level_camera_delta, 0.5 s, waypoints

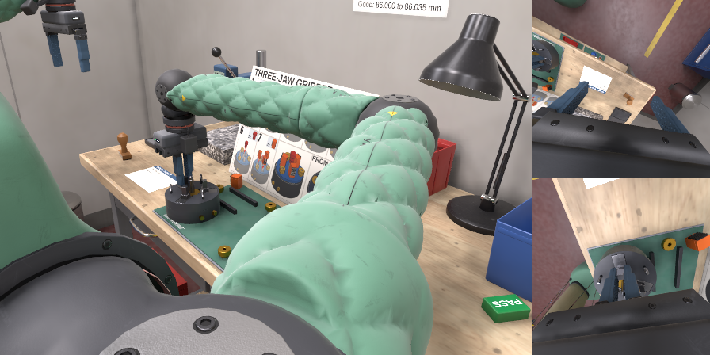R -191 428 933, 0 100 0, 77 0 64, 11. L -472 192 1085, 0 100 0, -80 0 61, 110. Camera 508, 0 41 91, 100 0 0

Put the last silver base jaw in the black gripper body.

R500502500500500500515 L500500500
